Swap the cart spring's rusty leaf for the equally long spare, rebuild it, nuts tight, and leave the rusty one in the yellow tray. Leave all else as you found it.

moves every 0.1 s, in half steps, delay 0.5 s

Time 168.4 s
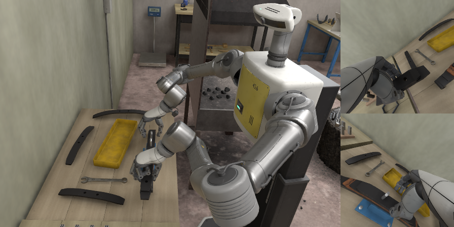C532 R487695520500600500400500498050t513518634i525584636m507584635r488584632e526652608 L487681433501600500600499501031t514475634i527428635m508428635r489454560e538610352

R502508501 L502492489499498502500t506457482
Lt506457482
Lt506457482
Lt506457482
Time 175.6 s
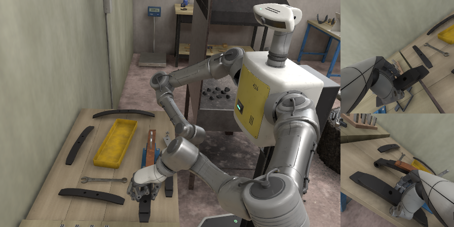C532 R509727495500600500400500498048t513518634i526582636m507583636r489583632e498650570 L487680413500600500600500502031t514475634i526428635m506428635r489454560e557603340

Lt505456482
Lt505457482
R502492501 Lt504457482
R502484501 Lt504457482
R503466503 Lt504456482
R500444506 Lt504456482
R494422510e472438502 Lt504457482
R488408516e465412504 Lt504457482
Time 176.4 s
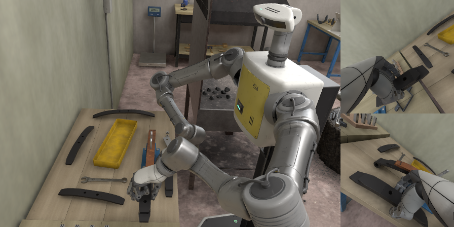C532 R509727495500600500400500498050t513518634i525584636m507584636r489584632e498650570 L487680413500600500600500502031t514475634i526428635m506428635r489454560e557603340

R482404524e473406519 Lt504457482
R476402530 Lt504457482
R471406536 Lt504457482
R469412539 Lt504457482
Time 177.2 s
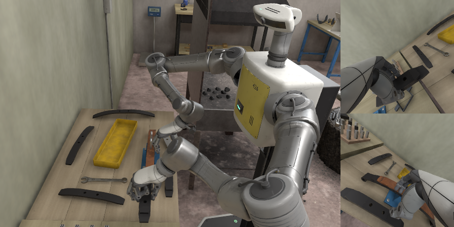C532 R503698501500600500400500498050t513518634i525584636m507584636r489584632e491627575 L487681413500600500600500502031t514475634i526428635m506428635r489454560e557604340

R462538549 Lt504457482
R471552536 Lt504457482
R483558522 Lt504457482
R494558510 Lt503457482
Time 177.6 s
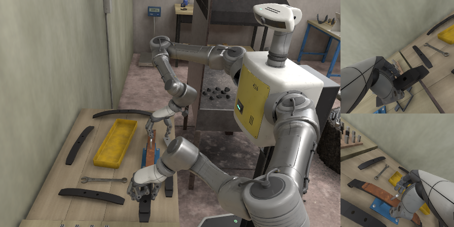C532 R495685510500600500400500498050t513518634i525584636m507584636r489584632e495610588 L487680413500600500600500502031t514475634i526428635m506428635r489454560e557603340

R500556503 Lt503457482
R503550500 Lt503457482
R502538501 Lt503457482
R502526501 Lt503457482
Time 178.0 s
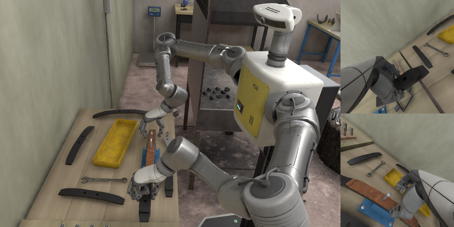C532 R487694519500600500400500498050t513518634i525584636m507584636r489584632e502609599 L487680413500600500600500502031t514475634i526428635m506428635r489454560e557603340

R504514501 Lt503457482
Lt503457482
Lt503457482
Lt503457482
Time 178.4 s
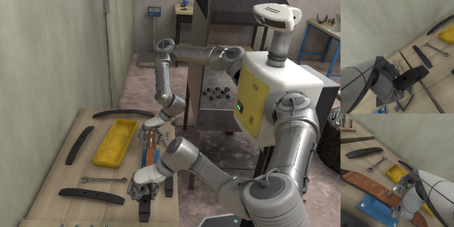C532 R486706520500600500400500498050t513518634i525584636m507584636r489584632e503617599 L487680413500600500600500502031t514475634i526428635m506428635r489454560e557603340

Lt503457482
Rt501503500i500496499m500496499r500496500 Lt503457482
Rt501505500i500494499m500494499r500495500 Lt503457482
Ri500495500r500495500 Lt503457482
Rt501504500i500496500m500496500r500494500 Lt503457482m500521491
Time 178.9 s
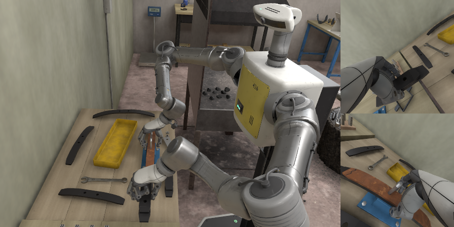C532 R487709520500600500400500498050t513518634i525584636m507584636r489584632e503620599 L487680413500600500600500502031t514475634i526428635m506428635r489454560e557603340

Rt501503500i500496500m500496500r500494500 Lt503457482
Rt501503500i500495500m500496500r500494500 Lt503457482
Rt501503500m500496500r500494500 Lt502457482
Rt500501500i500501500m500501500r500499499 Lt502457482
Rt501517496i499493498m500496499r500496499 Lt502457482
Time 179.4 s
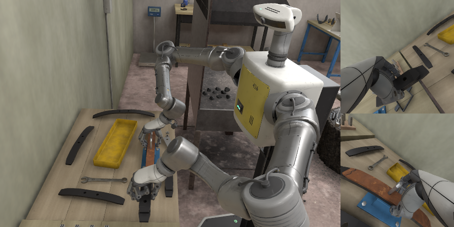C532 R487709520500600500400500498040t514522634i525579635m507578635r489580632e503619599 L487680413500600500600500502031t514475634i526428635m506428635r489454560e557603340

Rt503533489i498483495m499492497r500494498 Lt502457482
Rt505543482i498476492m499487495 Lt502457482
Rt504540483r500492498 Lt502457482
Rt504541483i498475492m500486495 Lt502457482
Rt504540483 Lt502457482
Rt504540483 Lt502457482
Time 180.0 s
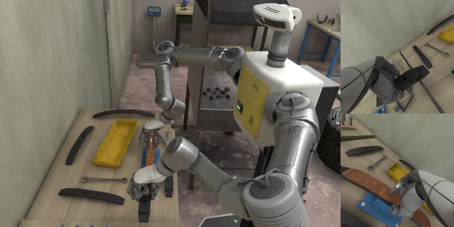C532 R486709520500600500400500498035t514525634i525576635m507576635r489575632e503619599 L487680413500600500600500502031t514475634i526428635m507428635r489454560e557603340

Rt504541483 Lt502457482
Rt504541483 Lt502457482
Rt504541483 Lt502457482
Rt504541483 Lt502457482
R503496500t504541483 Lt502457482
R503490500t504541483 Lt502457482
R503478500t504541483 Lt502457482
R503464500t504541483r500492498 Lt502457482
R503458500t504541483 Lt502457482
R503452500t504541483 Lt502457482
R502452501t504541483 Lt502457482
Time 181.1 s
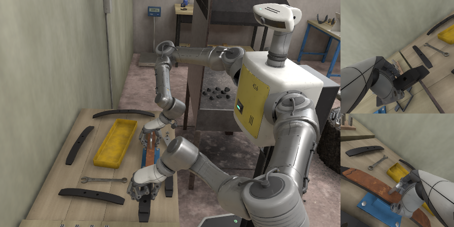C532 R486709520500600500400500498031t515527634i524574635m507575635r489575632e503619599 L487680413500600500600500502031t514475634i526428635m507428635r489454560e557603340

R502454501t504541483 Lt502457482
R503456500t504541483m499487496 Lt502457482
R503456500t503542483 Lt502457482
R502458501t503542482 Lt502457482
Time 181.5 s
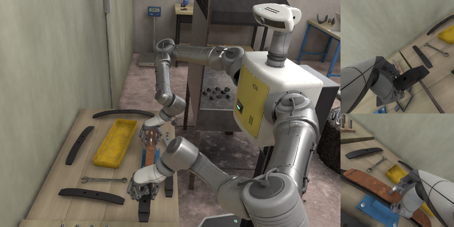C532 R487704520500600500400500498031t515527634i524574635m507574635r489574632e503616599 L487680413500600500600500502031t514475634i526428635m507428635r489454560e557603340

R497460503t503542482m500487495r500492498 Lt502457482
R486466509500502500500t503542482 Lt502457482
R473476519500504500500t503542482 Lt502457482
R458494530500504500500t503542482 Lt502457482
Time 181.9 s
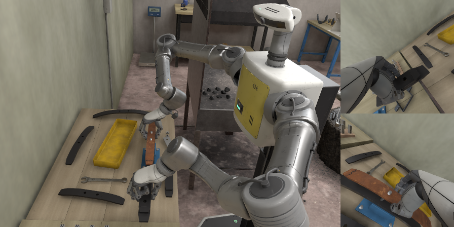C532 R486695520500600500400500498031t515527634i524574635m506574635r489574632e503610601 L487680413500600500600500502031t514475634i526428635m507428635r489454560e557603340

R443512541500506500500t503542482e517488517 Lt502457482
R431524549500506500500t503542482e515498516 Lt502457482
R423530552499508502500t503542482e514506515 Lt502457482
R421534553499508502500t503542482e506510508 Lt502457482
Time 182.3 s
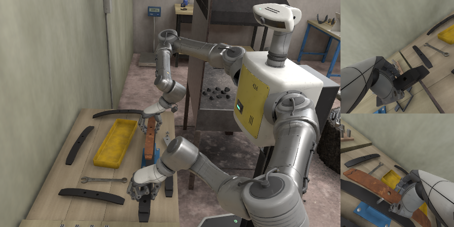C532 R485688521500600500400500499031t515527634i524574635m506574635r488574632e505605602 L487680413500600500600500502031t514475634i526428635m507428635r489454560e557603340

R421536553500508503500t503542482e499510502 Lt502457482
R421534553500508503500t502542482 Lt502457482
R424534553502508501500t502541482 Lt502457482
R428532549502506501500t502542482 Lt502457482
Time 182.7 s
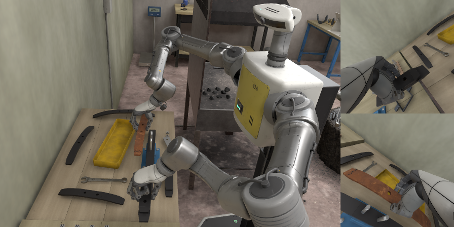C532 R472691529501600500400501503031t515527634i524574635m506574635r488574632e509602607 L487680413500600500600500502031t514475634i526428635m507428635r489454560e557603340

R438526541500506503500t502542482 Lt502457482
R454518531t502542482 Lt502457482
R472508520500504503500t502542482 Lt502457482
R486500509t502541482 Lt502457482
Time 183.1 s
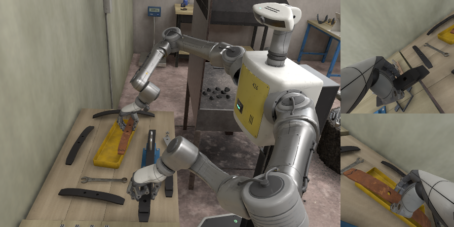C532 R455700540501600500400501509031t515527634i524574635m506574635r488574632e510604608 L487680413500600500600500502031t514475634i526428635m507428635r489454560e557603340

R496496502t502542482 Lt502457482
Rt502542482 Lt502457482
Rt502542482 Lt502457482
R504492498t502542482 Lt502457482
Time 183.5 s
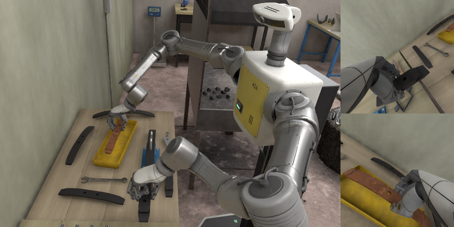C532 R441707549501600500401501513031t515527634i524574635m506574635r488574632e508608607 L487680413500600500600500502031t514475634i526428635m507428635r489454560e557603340

Rt502541482 Lt502457482
Rt501541482 Lt502457482
Rt501541482 Lt502457482
Rt501541482 Lt502457482
